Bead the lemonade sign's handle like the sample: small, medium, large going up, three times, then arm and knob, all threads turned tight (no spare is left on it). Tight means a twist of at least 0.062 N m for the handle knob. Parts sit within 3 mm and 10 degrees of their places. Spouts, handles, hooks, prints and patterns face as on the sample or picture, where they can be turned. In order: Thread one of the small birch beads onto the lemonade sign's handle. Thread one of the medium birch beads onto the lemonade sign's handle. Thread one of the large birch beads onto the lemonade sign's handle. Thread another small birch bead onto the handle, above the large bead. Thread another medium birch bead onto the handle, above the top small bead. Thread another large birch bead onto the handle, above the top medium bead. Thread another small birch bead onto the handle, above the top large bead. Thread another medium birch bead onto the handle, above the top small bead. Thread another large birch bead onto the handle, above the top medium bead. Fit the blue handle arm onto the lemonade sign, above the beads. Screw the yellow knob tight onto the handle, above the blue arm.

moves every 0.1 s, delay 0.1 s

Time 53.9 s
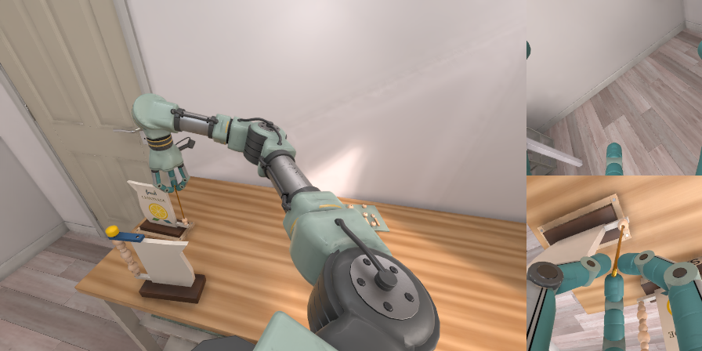C533 R429594376495599511542512410008t500488645i510506645m489506645e500550362 L358535175417525550551496586142t500582647i571459647m429459647e412582114 E444533

R501520500t500502501i499499502m501500502
R502513500t500502501
Rt500504501i497498501m503498501
Rt500504500i495498500m504497500
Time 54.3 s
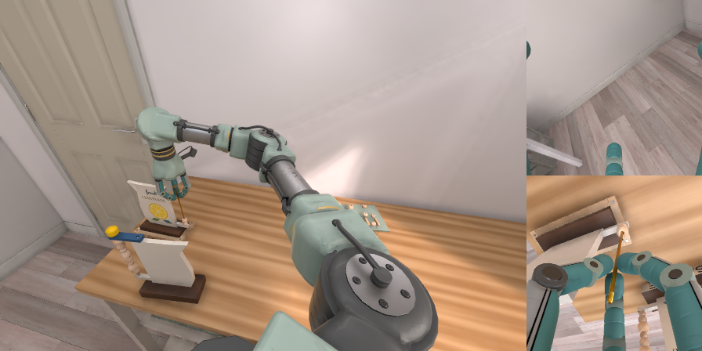C533 R429601376495599511542512410005t500491647i509505647m490506647e501555363 L358535175417525550551496586142t500582647i571459647m429459647e413582114 E444533

Rt500505500i495497500m504497500
Rt500501499i499500499m505497499
Rt500503498i496498497m503498498
Rt500503498i497498498
Rt500501500i499499500m500500499
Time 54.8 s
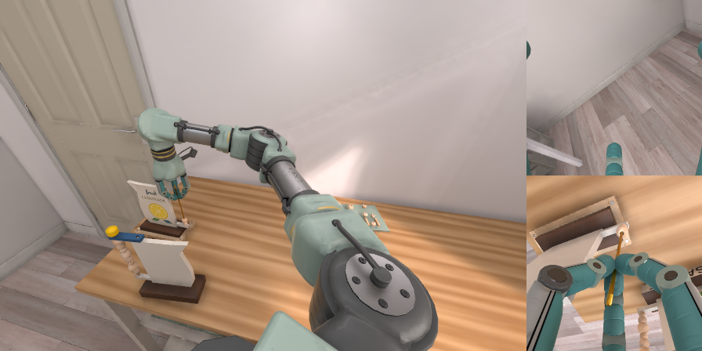C533 R429601376495599511542512410002t500492647i508504648m491505647e501555363 L358535175417525550551496586142t500582647i571459647m429459647e412582114 E444533

Rt500499501i501501501m498501501
Rt500497501i502501501m497502501
Rt500496500i503502500m496502500
Rt500494500i505503500m495503500
Rt500488499i510506499m490506499
Rt500487499i511507499m490506499
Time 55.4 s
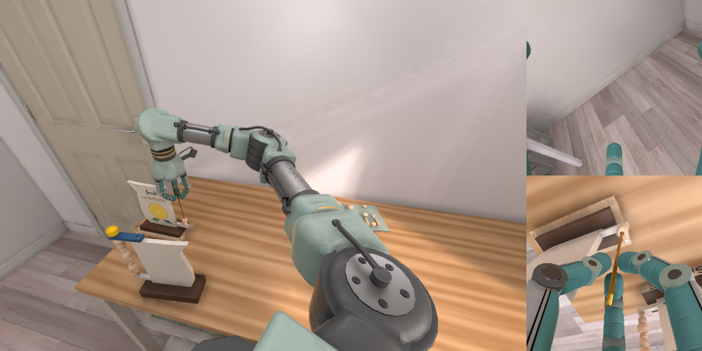C533 R429601376495599511542512410014t500485648i513507647m486508647e501555363 L358535175417525550551496586142t500582647i571459647m429459647e413582114 E444533

hold
Ri505503500
Rt500499500
hold
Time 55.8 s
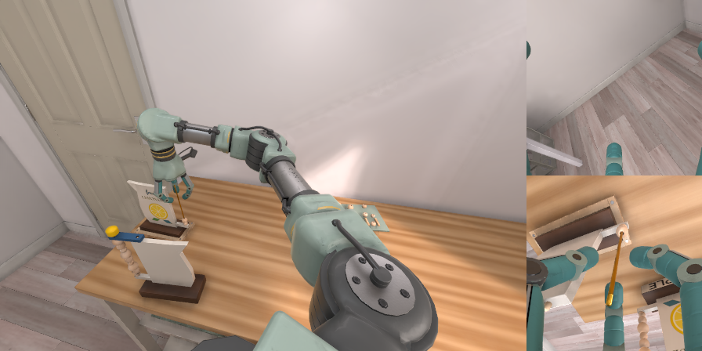C533 R429601376495599511542512410033t500476647i521512647m479512646e501555363 L358535175417525550551496586142t500582647i571459647m429459647e413582114 E444533

R501497500
R501491500
R501481500
R502468500
R506458500500501500500
R518456503501502500500
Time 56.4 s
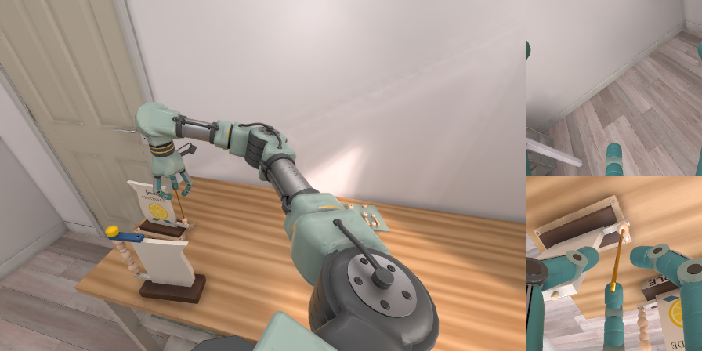C533 R429595376495599511542512410033t500476647i521512647m478512646e500550362 L358535175417525550551496586142t500582647i571459647m429459647e413582114 E444533

R533463505501505500500
R550481509502507500500
R561498511502509500500
R567511512502510500500
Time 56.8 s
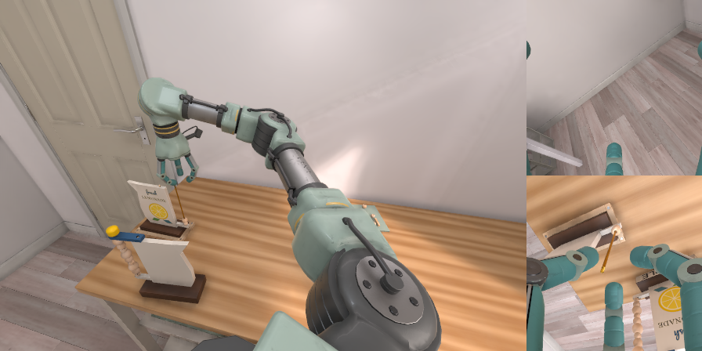C533 R440584378495599513536514408033t500476647i521512647m478512646e513545364 L358535175417525550551496586142t500582647i571459647m429459647e413582114 E444533

R568516512502510500500
R568518511502510500500
R567519511502510500500
R567519510502511500500
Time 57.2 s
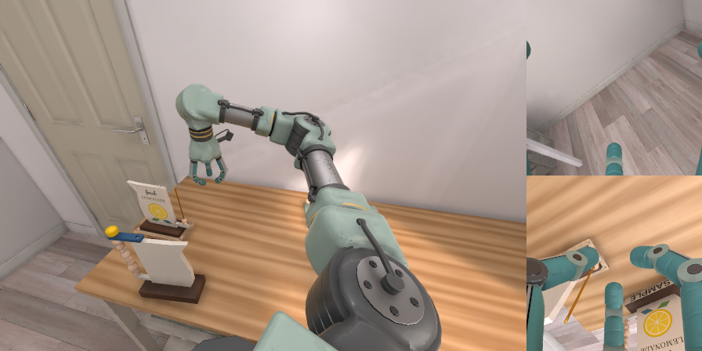C533 R462590382497599516526516405033t500476647i521512647m478512646e534550365 L358535175417525550551496586142t500582647i571459647m429459647e412582114 E444533

R566519511502511499500
R567519511503510499500
R566519511503510499500
R567518511503510500500
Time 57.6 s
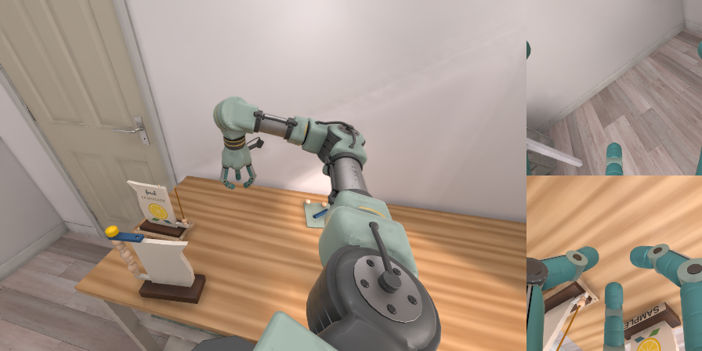C533 R484596387499598519514519403033t500476647i521512647m478512646e554554361 L357535175417525550551496586142t500582647i571459647m429459647e412582114 E444533

R567518511502510500500
R567518511502510500500
R566519511502510500500
R566519511503510500500
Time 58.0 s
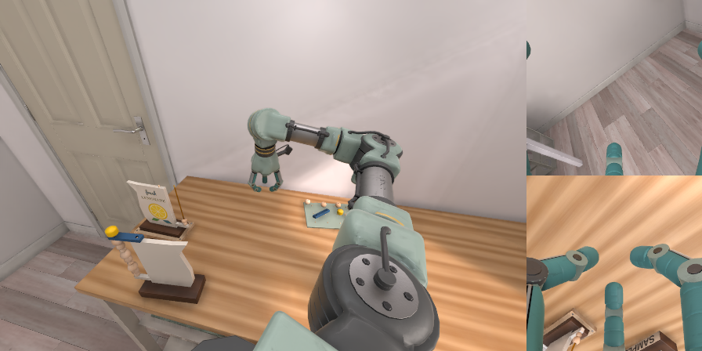C533 R505603391501598522503522402033t500476647i521512647m478512646e572557353 L357535175417525550551496586142t500582647i571459647m429459647e412582114 E444533

R566519511503511500500
R567518510503511499500e540506469 Le500499500
R567518510502511499500
R567518511502510500500
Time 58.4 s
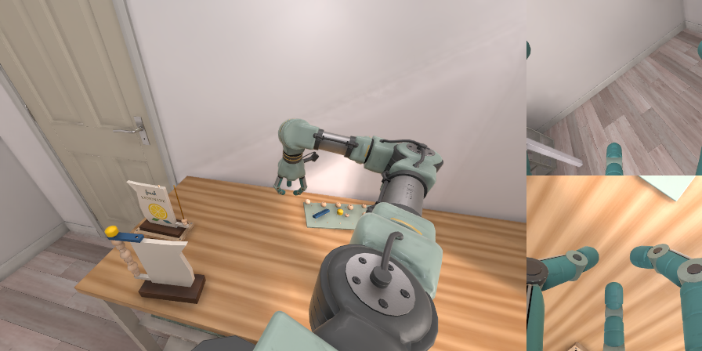C533 R527610395505597524491525404033t500476647i521512647m478512646e586558343 L357535175417525550551496586142t500582647i571459647m429459647e412582114 E444533

R567519511503510500500
R567519511503510500500
R566518511503510500500e524511471
R566518511503510500500e520513474
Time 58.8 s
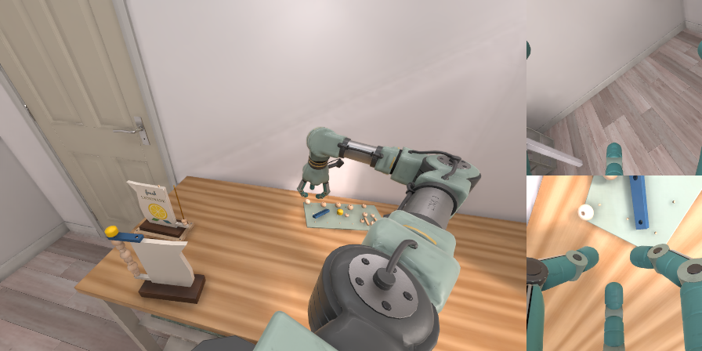C533 R549616399508596526480527406033t500476647i521512647m478512646e596560333 L357535175417525550551496586142t500582647i571459647m429459647e412582114 E444533

R566519511503510500500e518514475
R566519510503511499500e515511478
R566520510503510499500e512512481
R562521510503510500500e509513484
